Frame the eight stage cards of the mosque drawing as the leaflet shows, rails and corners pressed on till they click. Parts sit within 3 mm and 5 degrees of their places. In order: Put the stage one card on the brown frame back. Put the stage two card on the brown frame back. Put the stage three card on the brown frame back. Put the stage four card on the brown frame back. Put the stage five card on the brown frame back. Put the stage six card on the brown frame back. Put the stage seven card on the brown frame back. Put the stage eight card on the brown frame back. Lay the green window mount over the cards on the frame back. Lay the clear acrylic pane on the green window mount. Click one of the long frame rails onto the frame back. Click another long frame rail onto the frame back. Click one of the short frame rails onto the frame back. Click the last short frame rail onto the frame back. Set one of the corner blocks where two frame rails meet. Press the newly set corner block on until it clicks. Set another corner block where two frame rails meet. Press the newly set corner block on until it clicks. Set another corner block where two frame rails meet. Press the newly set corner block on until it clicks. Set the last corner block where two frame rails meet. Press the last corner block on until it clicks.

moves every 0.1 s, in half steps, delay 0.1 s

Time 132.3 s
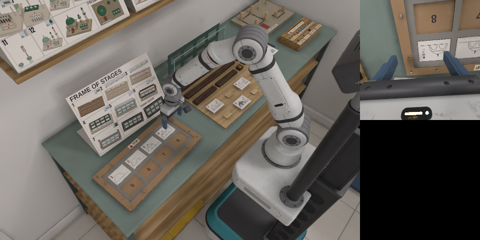C551 R498771463500600500438500422093e557644440

R617496575
R617500575502502498500
R617500575
R619500573502502498500
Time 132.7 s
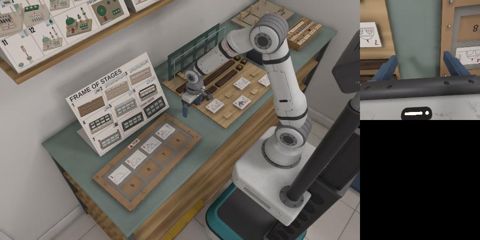C551 R521769478499600500437499423093e571639445

R619502575500502498500
R619502575
R619502575500504498500
R619500575
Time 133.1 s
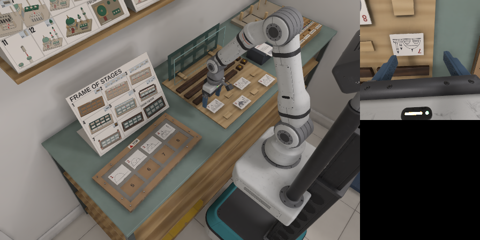C551 R544769493500600499436499424093e582636451

R617500577
R617502577502502500500
R619502577
R619502575502502498500
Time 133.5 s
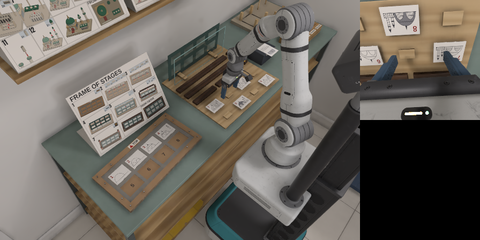C551 R567770508499600499434499425093e592636458

R619502575502502498500
R619502575502502498500
R619502577502502498500
R619506575500502498500
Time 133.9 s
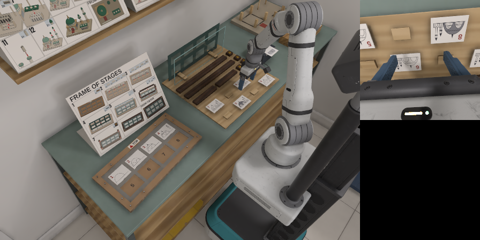C551 R591770523499600500433499426093e602638466

R613510572500502498500
R606516569
R587520557502502498500
R563520541
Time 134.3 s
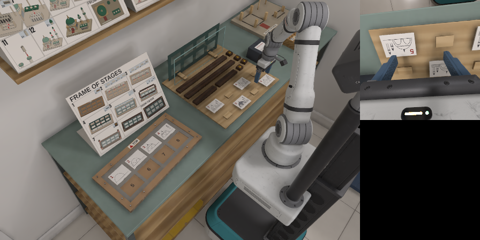C551 R613771538499600500432499427093e612644475

R535514522
R515508510
hold
hold
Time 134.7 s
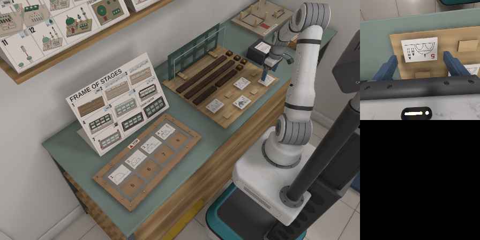C551 R621775543500600500432500427093e616647480

hold
R498512498
R498526498
R498536498
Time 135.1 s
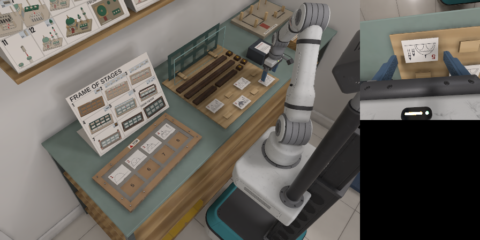C551 R621776543500600500432500427093e616648481

R498534498
R498526498
R500518500500498500483
hold
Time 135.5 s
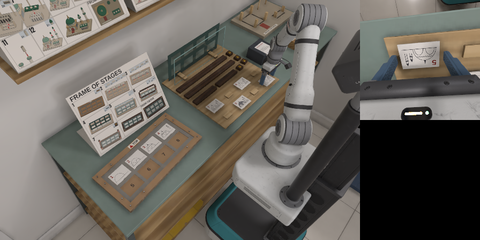C551 R621782543500600500432500427093e616651484

R500502500500500500500
hold
R500500500
hold
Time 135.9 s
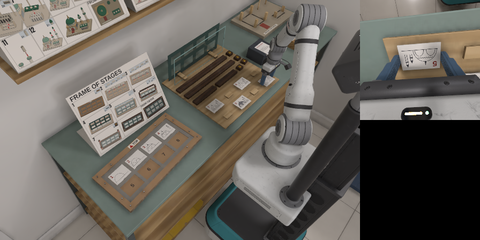C551 R621783543500600500432500427081e616651485

R500496500
R498478496500500500494
R489460489
R462450464
R431454437
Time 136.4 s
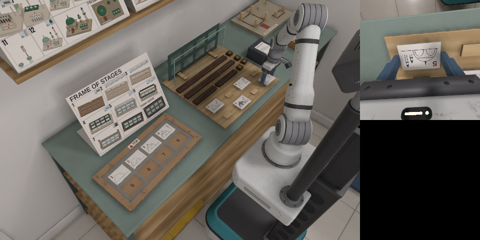C551 R620779542500600500432500427081e615649482

R408466418500498500500
R399478407
R395488403
R392492401
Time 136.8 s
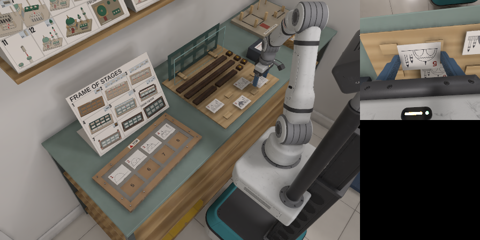C551 R604772527500600501432501426081e607640469

R390496402498498502500
R392498401
R392498401
R392498401498498500500
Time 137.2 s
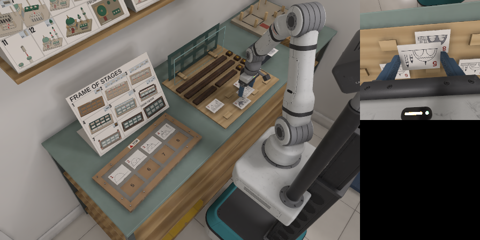C551 R583771507500600500433501426081e599635457

R390500402
R390500402498498502500
R390500400498498502500
R390498400
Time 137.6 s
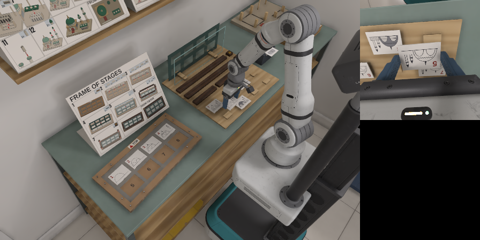C551 R562771487501600500434501425081e590633447

R390500400498498502500
R390500402498498502500
R392500401498498502500
R390498400
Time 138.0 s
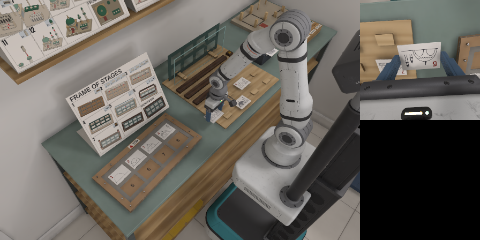C551 R541770467501600501435501424081e582633439

R390498400498498502500
R390498400
R392500399
R390500400498498500500
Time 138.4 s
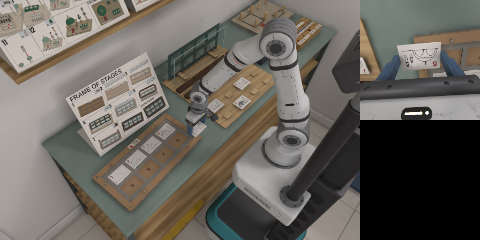C551 R520770447500600501436501424081e571635431

R390500402
R390500402
R392500399498498502500
R392500399
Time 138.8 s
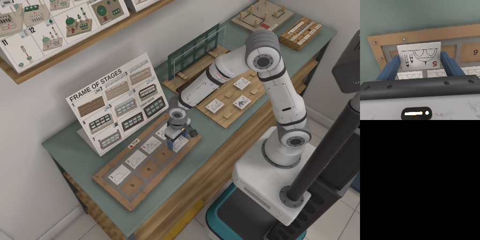C551 R499770428501600501436501423081e559641423

R390502402
R390504402
R390508402498498500500
R395514403
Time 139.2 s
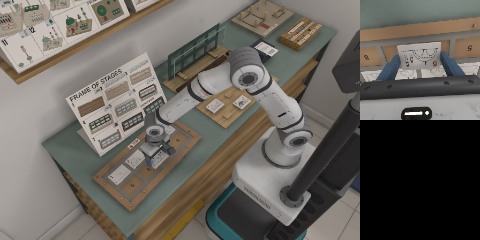C551 R478770408500600500437501423081e547650413

R404528412
R417540425
R446546452
R473544477
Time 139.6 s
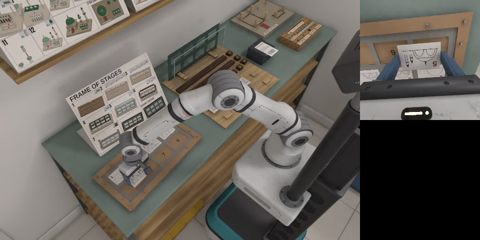C551 R459775390501600500438501422081e534664404

R493528495
R498512500
hold
hold
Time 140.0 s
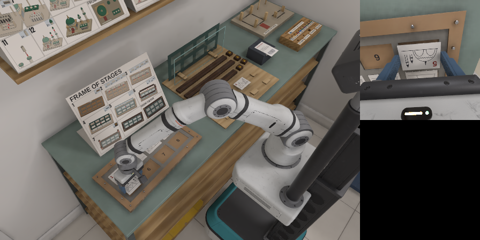C551 R456781387500600500437500422081e531669402

hold
R500508500
R502516500500498500500
R500520500
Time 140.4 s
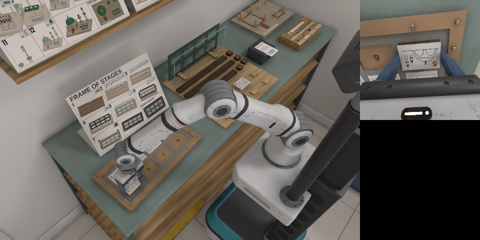C551 R456782387500600500438500422081e530669402

R500514500
R500508502
hold
hold
R500502500500500500510
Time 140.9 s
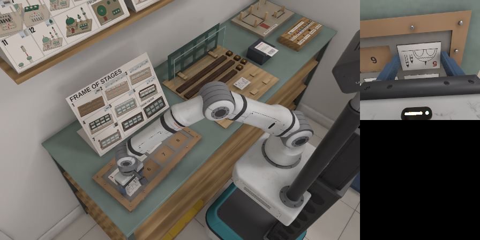C551 R456785387500600500438500421081e529671402

R500502500500500500505
hold
R502502502
hold
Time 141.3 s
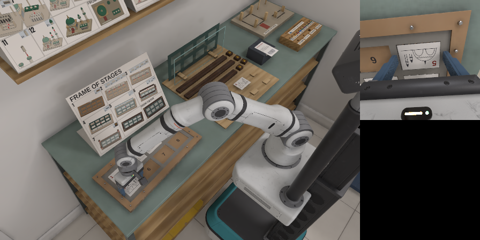C551 R456785387500600500438500422090e529671402

hold
R502490500500500500507
R502468500
R510444513
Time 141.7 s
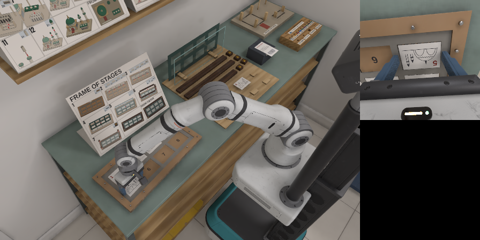C551 R456784387501600500438500422089e529671402

R530434533
R555442562
R576458586500502500500
R590476601
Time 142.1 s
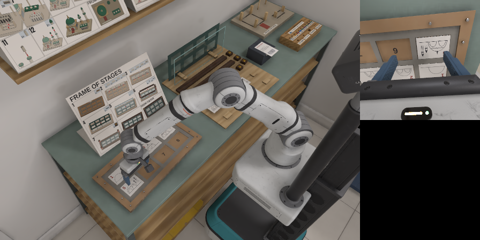C551 R463772395500600500438500421093e536661406

R596488606
R599494608
R597496608502502500500
R597498608
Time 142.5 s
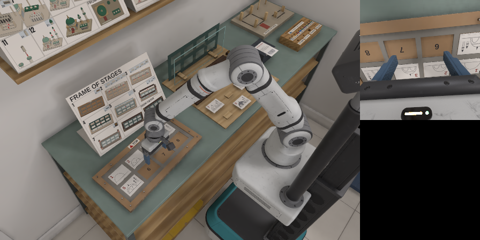C551 R482770417500600499437499422093e549648417

R597500608
R597502608500502498500
R597502610
R597500610502504498500
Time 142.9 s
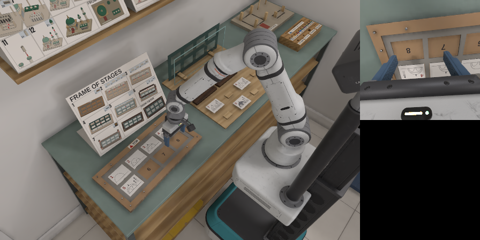C551 R501769438500600499436499423093e560641427

R597500610
R597500608
R597502610502502500500
R597500610
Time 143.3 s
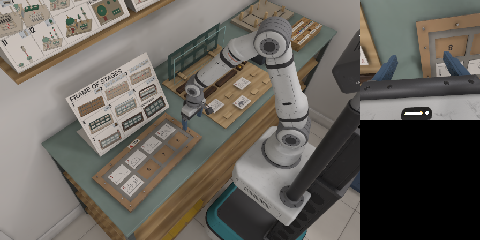C551 R520769460500600500435499424093e570637436

R597500610502502498500
R599500610502502498500
R599502610
R599502612502502498500
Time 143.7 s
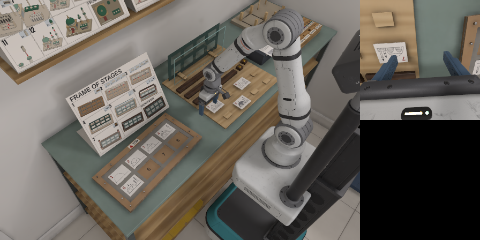C551 R539770482499600500434499425093e579635445

R597500612502502498500
R597500612
R599502610500502498500
R599504610
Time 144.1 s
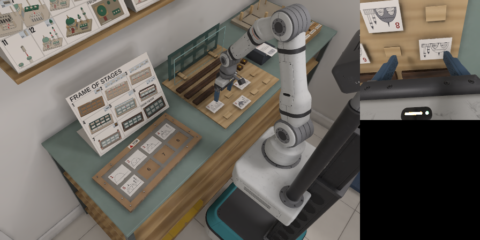C551 R559770504500600500433499426093e587636455

R597506612502502498500
R595510608
R590516601502502500500
R574518582
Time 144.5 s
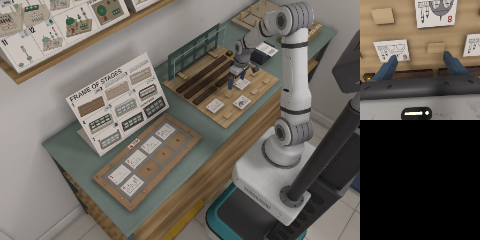C551 R577771525500600500432499426093e594640467

R553518562
R530512537502500498500
R514506517
hold
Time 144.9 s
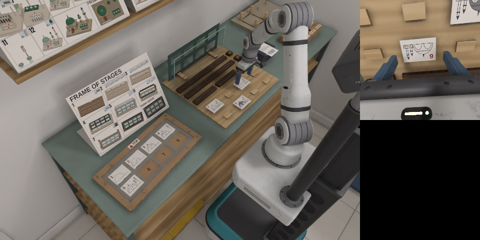C551 R587774536500600500432500427093e599645476

hold
R500522500
R500542500
R500548500
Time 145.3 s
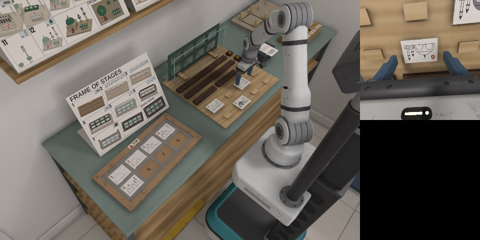C551 R587777536500600500432500427093e599646477

R498534500500500500483
R500516500
R500506500
hold
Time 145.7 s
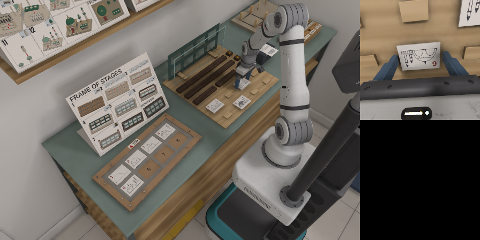C551 R587783536500600500432500427085e598649482

hold
hold
R500496500500500500494
R498480498
R491460491
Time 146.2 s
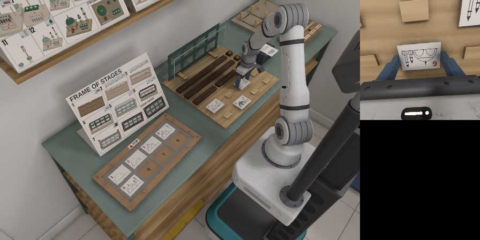C551 R587783536500600500432500427081e598649482

R470448465
R445450438500498500500
R422464416
R411478405
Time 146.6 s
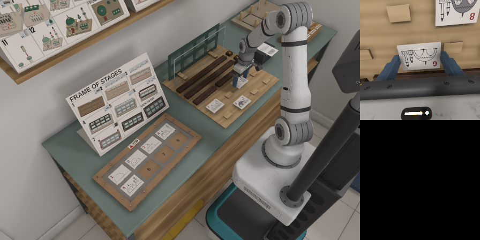C551 R579773528500600501432501427081e596643473

R408488400498498500500
R406492396
R406496396498498502500
R406500396498498502500
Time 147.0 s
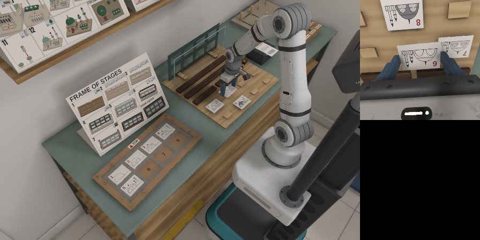C551 R561771507501600500433501426081e589638460

R404500398
R404500396498498500500
R404498396
R406498396498498502500
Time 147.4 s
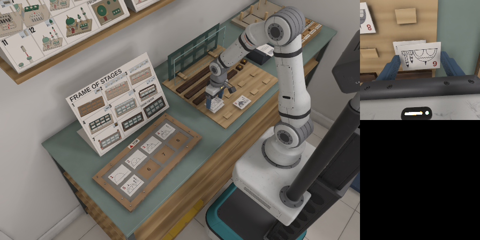C551 R543771486501600500434501425081e582636450

R406498398498496502500
R406500396
R404500396
R404500396498498502500
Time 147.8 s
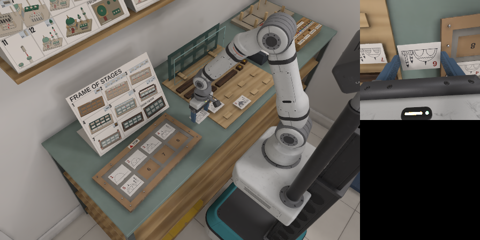C551 R525770466501600500435501424081e574636441

R404498398
R406500396
R406500396498498500500
R404500396
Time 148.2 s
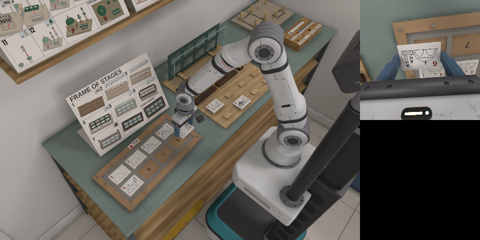C551 R506770445500600500436500423081e565639432

R404500396
R404502396500498502500
R404508398
R406514400498498500500
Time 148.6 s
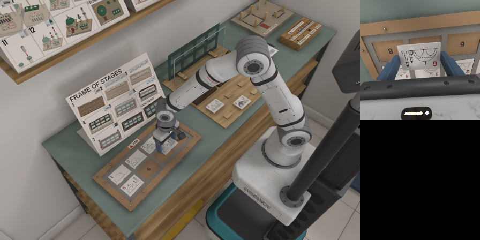C551 R488770424500600501437501422081e554644422

R417528409498498500500
R431542425
R457548455
R480544480
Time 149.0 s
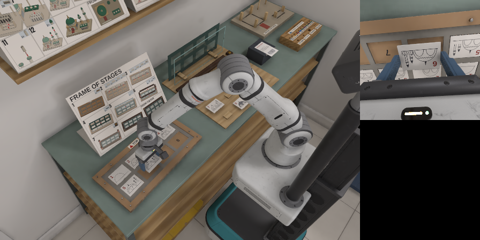C551 R473776407500600501438501422081e542654413

R496528496
R500512500
hold
hold
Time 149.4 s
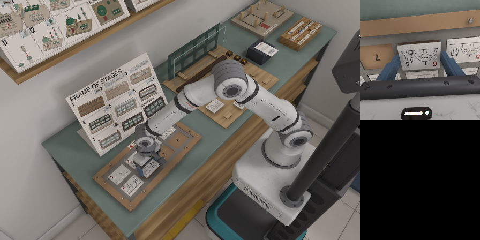C551 R471781406500600500438500422081e538658412

R500508502
R500516500
R500520500
R500514500
R500508500
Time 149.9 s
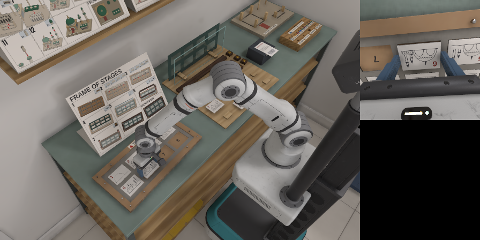C551 R471784406500600500438500422081e537659412

hold
hold
R500502500500500500510
R500502500500500500505
hold
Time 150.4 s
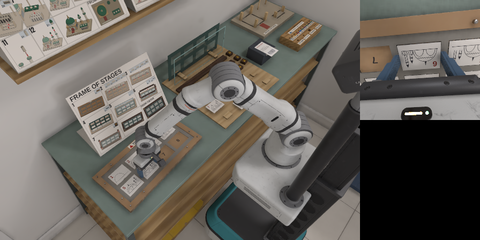C551 R471785406500600500438500422081e537660412

hold
R500490500
R500470500500500500507
R509448509
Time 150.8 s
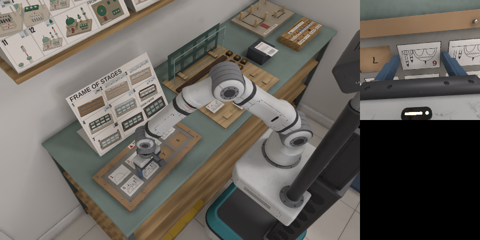C551 R471784406500600500438500422086e537660412

R523434528
R546440553
R569458579500502500500
R585478595
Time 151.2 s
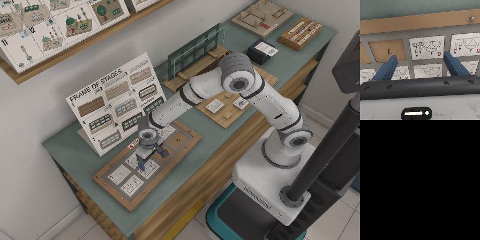C551 R476773411500600500438500422093e545652415

R590490603500502500500
R590496603500502500500
R590500605500504498500
R592500604502504498500
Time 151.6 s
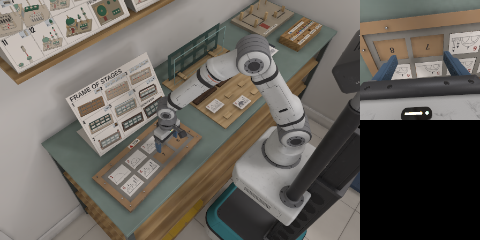C551 R493770431499600500437499423093e556643425

R592502604
R592500604502502500500
R590500605500504500500
R590500605
